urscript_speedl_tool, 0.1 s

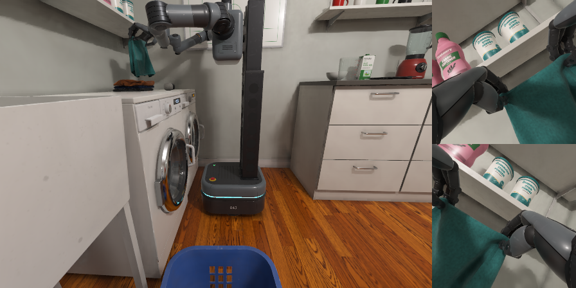R -506 -290 1464, -81 59 -8, -59 -81 2, 2, tips 16 42 121, 25 59 125, 6 61 126, -13 53 121. L -518 -292 1302, -79 58 21, 57 82 -8, 0, tips 16 -44 121, 25 -59 125, 6 -60 125, -13 -51 121. Base. Camera 884, 0 31 95, 100 2 0

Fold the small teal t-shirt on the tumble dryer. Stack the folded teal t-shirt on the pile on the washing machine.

speedl(in_tool([-0.045, 0.064, 0.117, -0.30, 0.00, -0.05]), a=5) # right
rq_move(255) # right
set_thumb([0.000, 0.000, 0.000]) # right
set_index([0.000, 0.000, 0.000]) # right
set_middle([0.000, 0.000, 0.000]) # right
set_ring([0.000, 0.000, 0.000]) # right
speedl(in_tool([0.001, -0.061, 0.119, 0.32, -0.01, 0.05]), a=5) # left
rq_move(255) # left
set_thumb([0.000, 0.000, 0.000]) # left
set_index([0.000, 0.000, 0.000]) # left
set_middle([0.000, 0.000, 0.000]) # left
set_ring([0.000, 0.000, 0.000]) # left
set_base([0.000, 0.000, 0.00])
